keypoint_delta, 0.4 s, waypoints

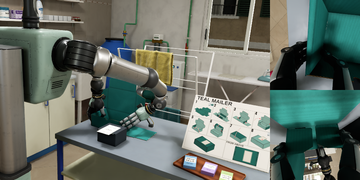R -4 587 1512, -72 64 28, -41 -7 -91, 126, tips 0 -88 137, 23 71 148, 0 83 141, -23 84 141. L -208 601 1583, -1 99 15, 89 7 -46, 28, tips 0 23 145, 23 -22 147, 0 -22 146, -23 -23 147. Base. Camera 639, 1 25 97, 100 -5 0

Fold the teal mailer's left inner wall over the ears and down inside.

R500500500501500500500502500t500506503i500497501m500498501r500496502 L491500504492498505526503488t500483494i500510497m500508498r500509498 B500500500
